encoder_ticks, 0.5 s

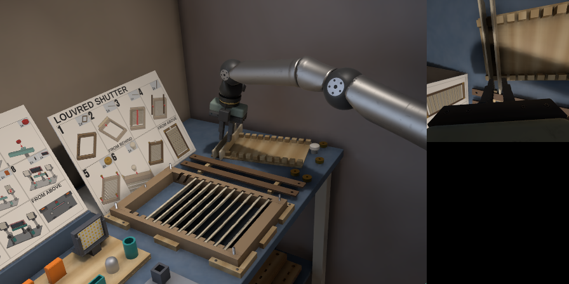R joints 20 72 24 29 -20 72 69, 788 -182 870, 17 1 -98, -96 -20 -17, 17. Torso joints 475. Base. Camera 118 818 1459, 52 -72 -45, -83 -55 -8
2277,2869,2318,2373,1817,2865,2833,17,475,0,0,2048

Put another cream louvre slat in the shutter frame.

2276,2883,2315,2362,1816,2859,2829,17,474,0,0,2048
